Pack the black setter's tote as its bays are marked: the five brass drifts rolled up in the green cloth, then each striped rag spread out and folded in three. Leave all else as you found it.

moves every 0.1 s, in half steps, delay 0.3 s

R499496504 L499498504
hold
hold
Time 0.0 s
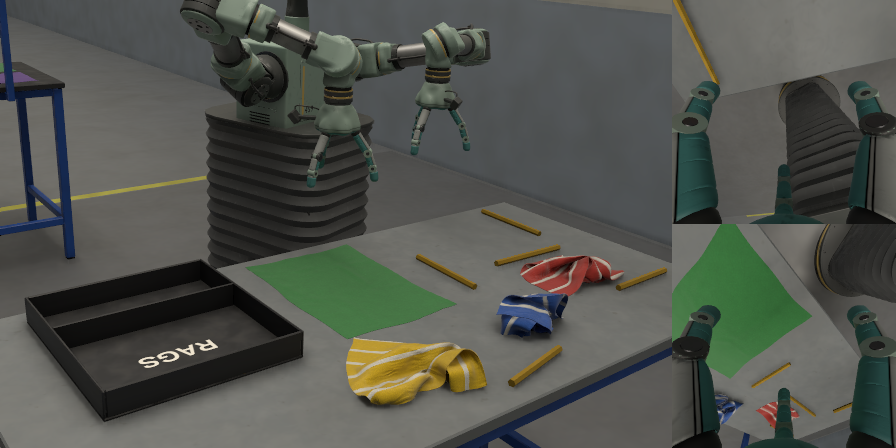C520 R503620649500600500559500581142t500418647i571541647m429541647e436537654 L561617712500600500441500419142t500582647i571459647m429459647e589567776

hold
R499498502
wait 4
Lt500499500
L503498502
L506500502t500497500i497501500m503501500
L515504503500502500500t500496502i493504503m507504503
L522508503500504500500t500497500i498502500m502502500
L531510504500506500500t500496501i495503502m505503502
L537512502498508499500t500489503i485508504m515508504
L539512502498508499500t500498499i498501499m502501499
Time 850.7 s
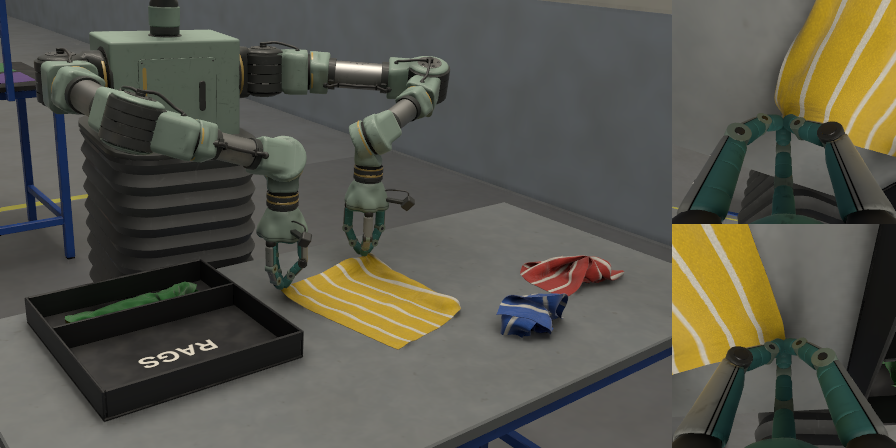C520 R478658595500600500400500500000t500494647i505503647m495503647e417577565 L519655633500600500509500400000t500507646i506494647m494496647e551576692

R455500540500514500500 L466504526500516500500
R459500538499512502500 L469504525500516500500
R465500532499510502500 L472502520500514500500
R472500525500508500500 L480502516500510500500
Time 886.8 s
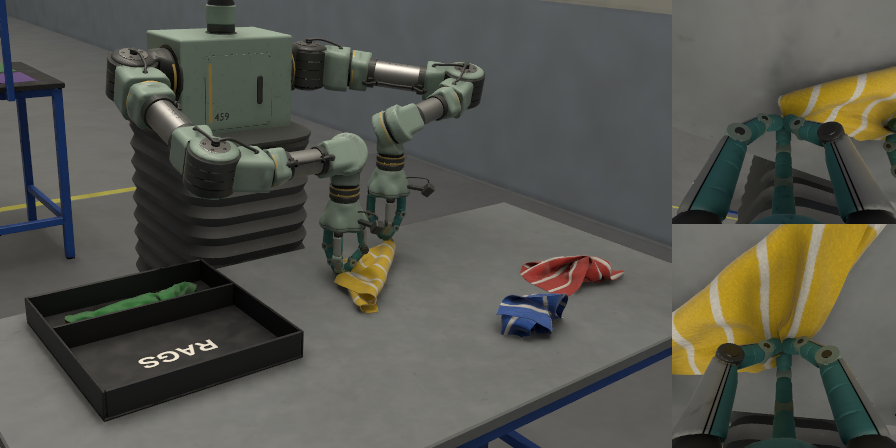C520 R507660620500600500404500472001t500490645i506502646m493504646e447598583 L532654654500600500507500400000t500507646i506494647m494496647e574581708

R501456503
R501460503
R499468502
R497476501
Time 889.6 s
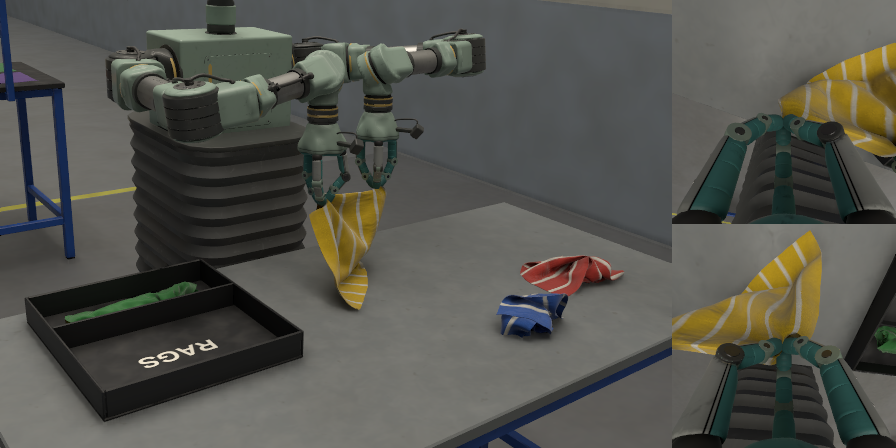C520 R496622617503600495404502473001t500490645i506502645m493504646e441573575 L524621648504600495501495400000t500507646i506494647m494496647e572562700

R460428495497506498500 L471414481495506497500
R461428494496506495500 L473414480495506497500
R460428495 L471412481496506495500
R461430494495506497500e472458496 L473414480
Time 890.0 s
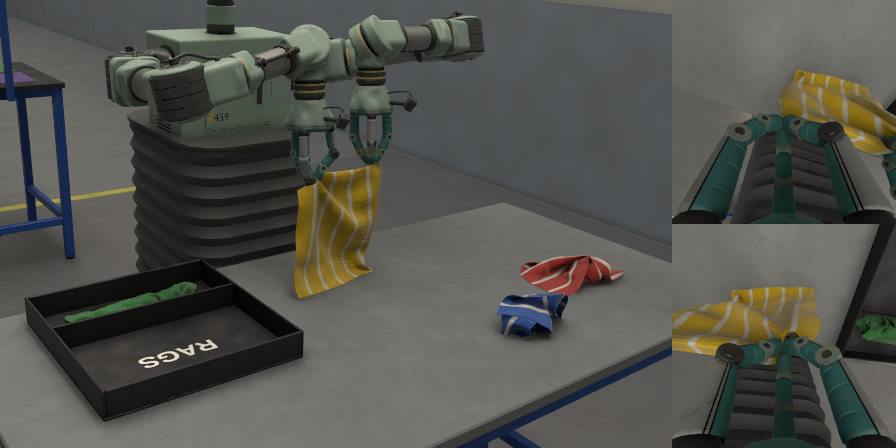C520 R490611615505600493403503475001t500490645i506502645m493504646e437565574 L520607644505600493498493400000t500507646i506494647m494496647e569553696

R464434496 L473420483498504496500
R469442496497504498500 L477428485497504498500
R475456498 L483444489497504498500
R481468500498502499500 L488462492
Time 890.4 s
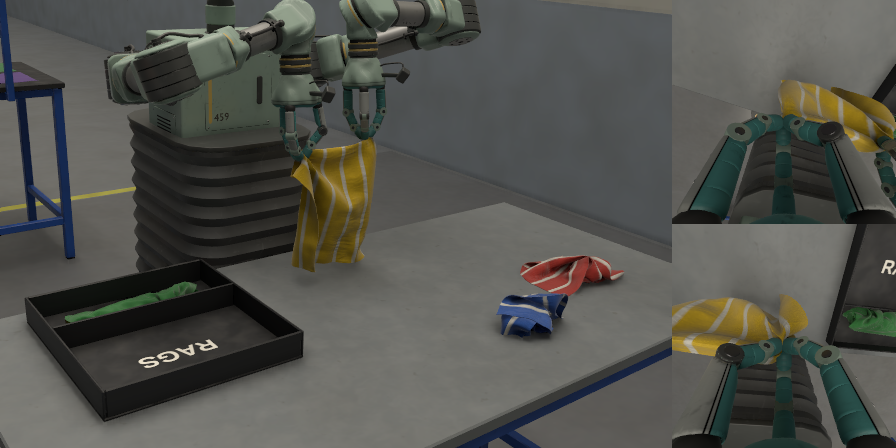C520 R484599614507599491402505478001t500490645i506502645m493504646e431557573 L516594641507599490495491401000t500507646i506495647m494496647e565543692

L492478497
hold
hold
hold
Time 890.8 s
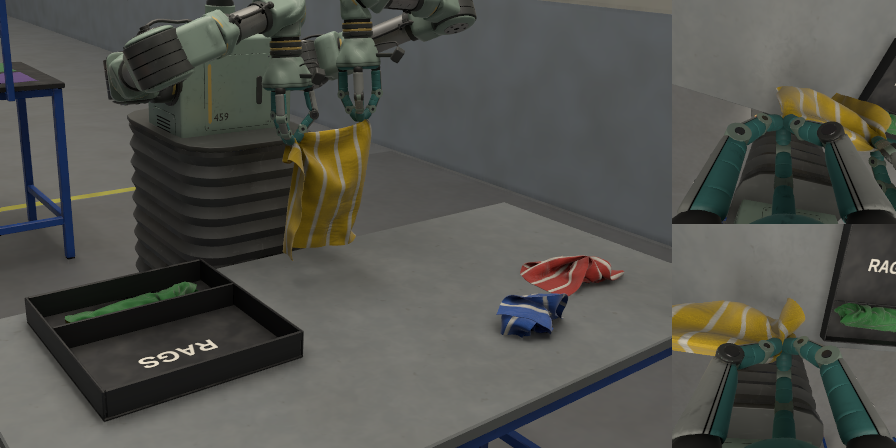C520 R480592614508599489402505480001t500490645i506502645m493504646e428551573 L514585639508599489493490401000t500507646i506495647m494496647e561536690

hold
hold
hold
R499498502
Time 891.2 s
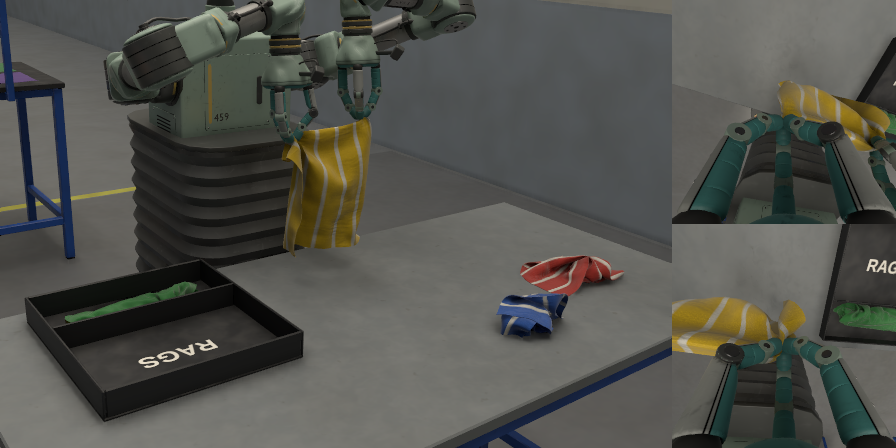C520 R480592614508599489402505480001t500490645i506502645m493504646e428551573 L514585639508599489493489401000t500507646i506495647m494496647e561536690

hold
hold
hold
R498498503
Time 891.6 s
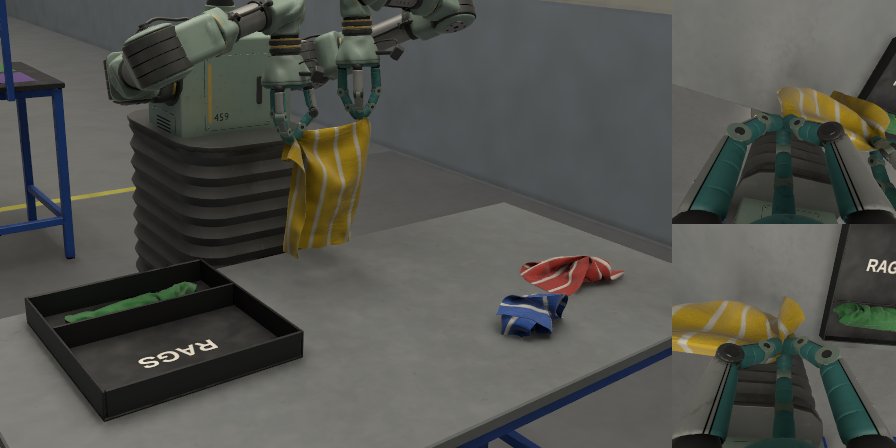C520 R480592614508599489402505480001t500490645i506502645m493504646e428551573 L514584639508599489493489401000t500507646i506495647m494496647e561536690

hold
hold
hold
hold
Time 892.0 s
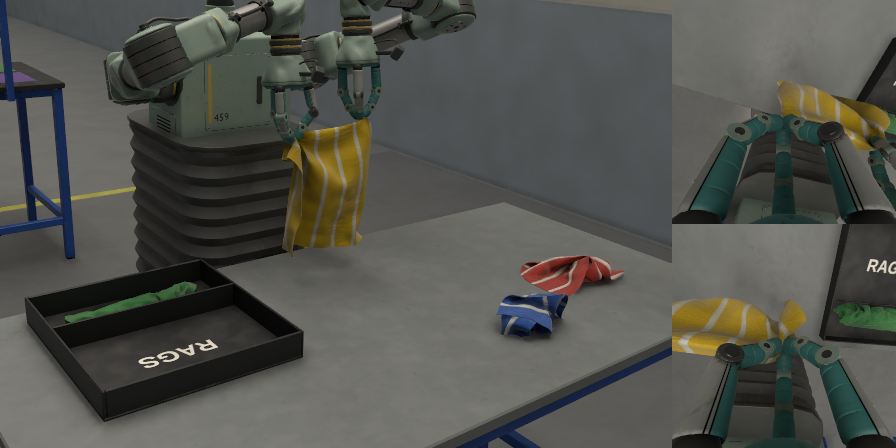C520 R480592614508599489402505480001t500490645i506502645m493504646e428551573 L514585639508599489493489401000t500507646i506495647m494496647e561536690

hold
hold
hold
hold
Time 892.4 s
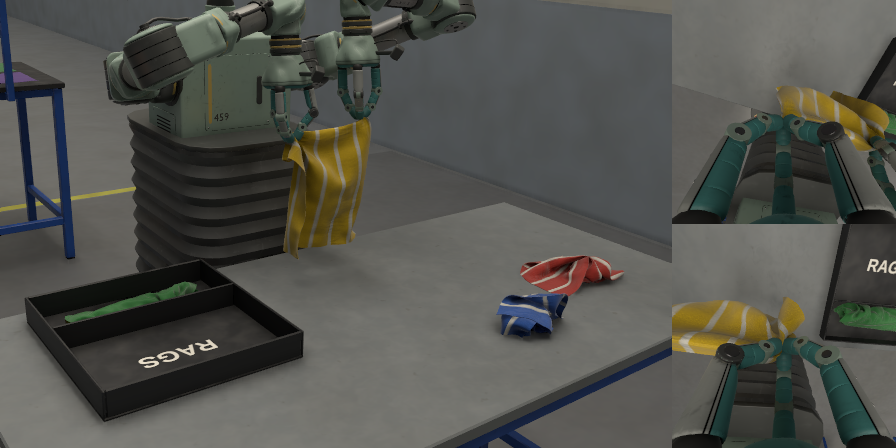C520 R480592614508599489402505480001t500490645i506502645m493504646e428551573 L514585639508599489493489401000t500507646i506495647m494496647e561536690

hold
hold
hold
hold
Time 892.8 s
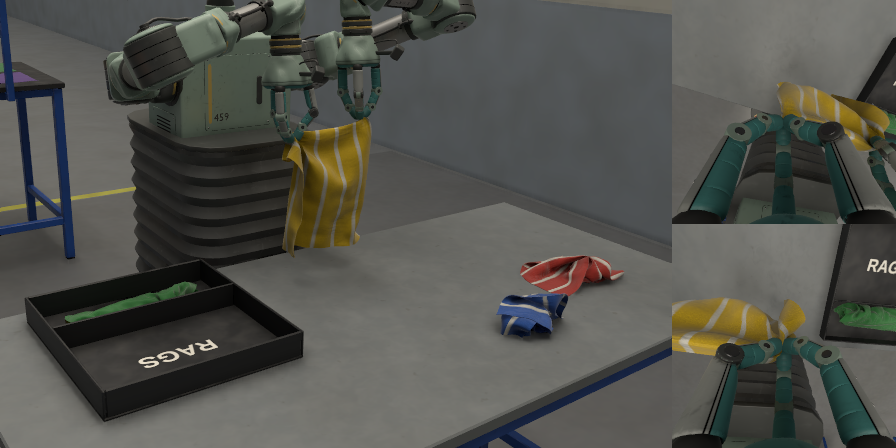C520 R480592614508599489402505480001t500490645i506502645m493504646e428551573 L514585639508599489493489401000t500507646i506495647m494496647e561536690

hold
hold
hold
hold
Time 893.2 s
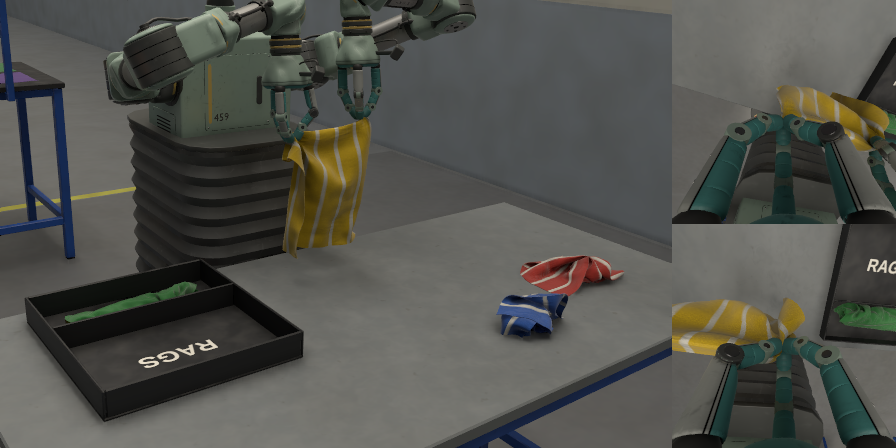C520 R480592614508599489402505480001t500490645i506502645m493504646e428551573 L514585639508599489493489401000t500507646i506495647m494496647e561536690

hold
hold
hold
hold
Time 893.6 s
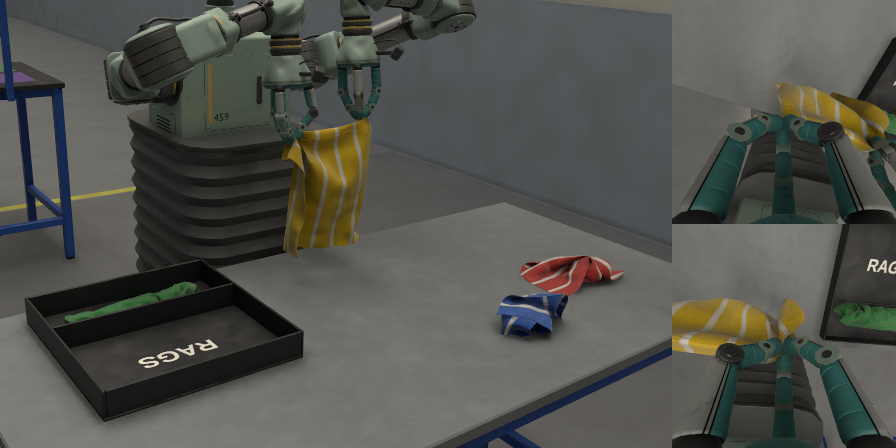C520 R480592614508599489402505480001t500490645i506502645m493504646e428551573 L514585639508599489493489401000t500507646i506495647m494496647e561536690

hold
hold
hold
hold
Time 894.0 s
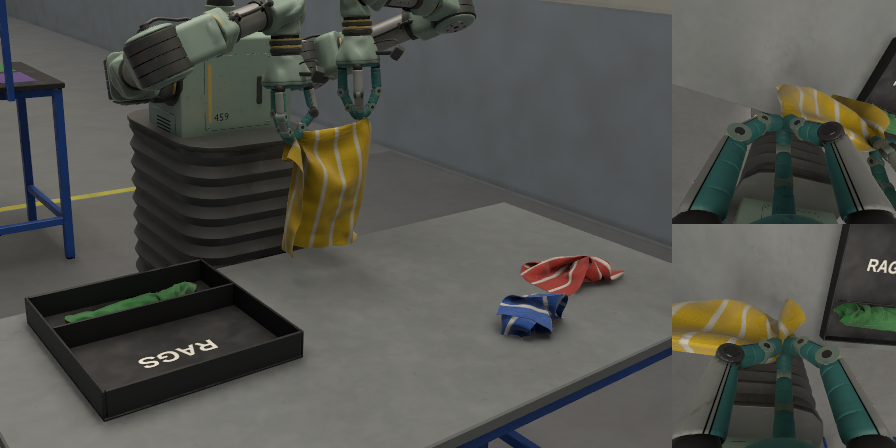C520 R480592614508599489402505480001t500490645i506502645m493504646e428551573 L514585639508599489493489401000t500507646i506495647m494496647e561536690

hold
hold
hold
R497498501500504500500 L498498503
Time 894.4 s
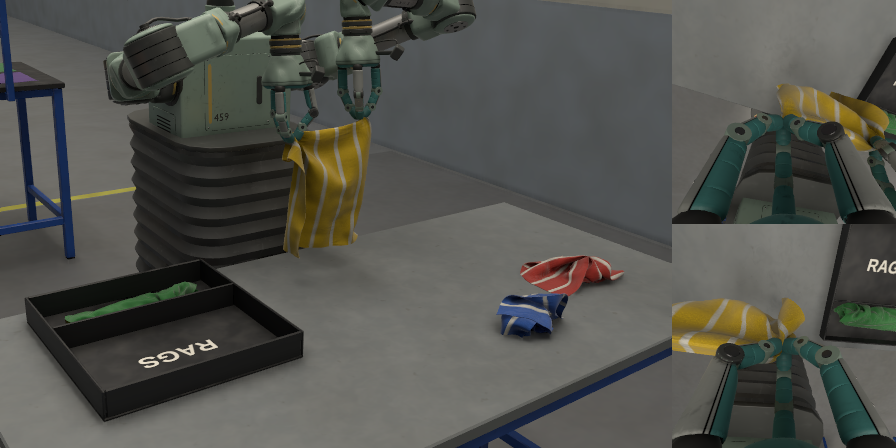C520 R480592614508599489402505480001t500490645i506502645m493504646e428551573 L514585639508599489493489401000t500507646i506495647m494496647e561536690

R496500502501508498500 L498500503500502500500
R495502504503516499500 L497500505502506501500
R494502506503522499500 L494502506503508502500
R493504507504530501500 L493502507506510502500
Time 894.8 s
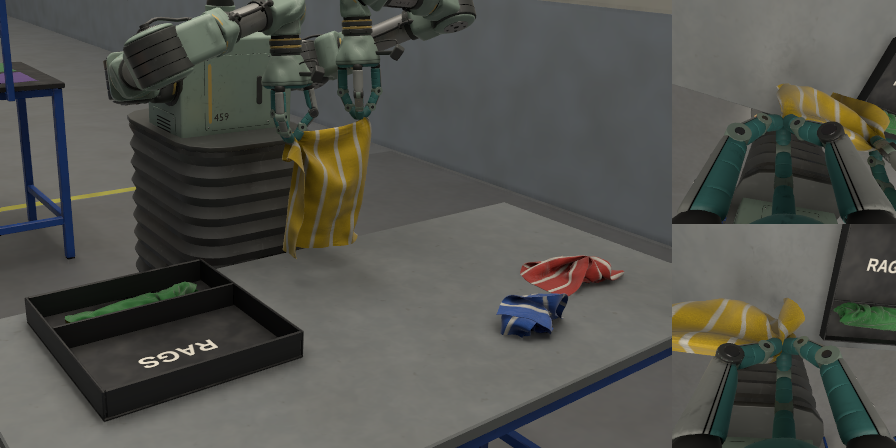C520 R480592614508599489402506482001t500490645i506502645m493504646e428551573 L514585639508599489493489401000t500507646i506495647m494496647e561536690

R492506509506534502500 L492504509506512502500
R491508511506538502500 L491504511506512502500
R491508511508540503500 L491504511505514503500
R491506511506540502500 L492504509507514504500
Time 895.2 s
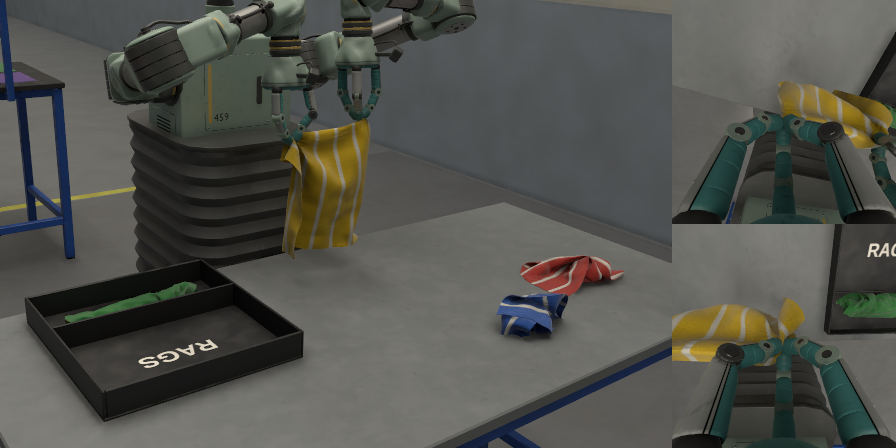C520 R480593615506599490400506494001t500490645i506502645m493504646e429552573 L513585639507599491489491401000t500507646i507495647m494496647e561536690

R492506509507540500500 L493504510507514504500
R492506509507540500500 L493504510507512504500
R492506509508540503500 L491504511507512504500
R491506511508540503500 L491504511505512503500
